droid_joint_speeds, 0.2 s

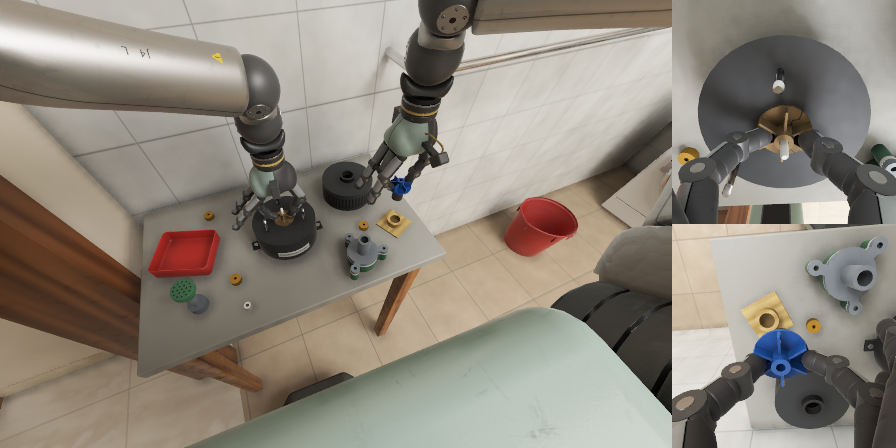R joints 138 50 -127 118 -78 27 58, 459 -286 181, 0 0 -100, -6 100 0, 28, tips 0 -24 145, 23 78 145, 0 22 147, -23 84 143. L joints 120 -3 -124 87 -56 32 -95, 531 -39 93, -1 0 -100, -9 -100 0, 21, tips 0 21 145, 23 -102 129, 0 -17 147, -23 -102 130. Torso joints 638. Base. Camera 125 -27 557, 57 -20 -79, -33 -94 0

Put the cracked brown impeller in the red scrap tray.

[0.00, 0.00, 0.00, 0.00, 0.00, 0.00, 0.00, 0.89, 0.000, 0.000, 0.000, 0.000, 0.000, 0.000, 0.000, 0.000, 0.000, 0.000, 0.000, 0.000, 0.01, 0.00, 0.00, -0.01, -0.01, 0.02, -0.01, 0.96, 0.000, 0.000, 0.000, 0.000, 0.000, 0.000, 0.000, 0.014, 0.001, 0.000, 0.000, 0.000, 0.000, 0.000, 0.000, 0.00]
